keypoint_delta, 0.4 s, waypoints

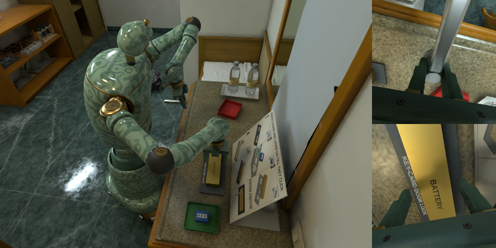R 103 861 655, 0 100 -1, 99 0 -16, 76. L -39 803 1001, 23 97 -4, 16 0 99, 22. Base. Camera 930, -2 69 72, 100 3 0

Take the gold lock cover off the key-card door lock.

R502534521502500500502500500 L499500500498499478505499522 B500500500
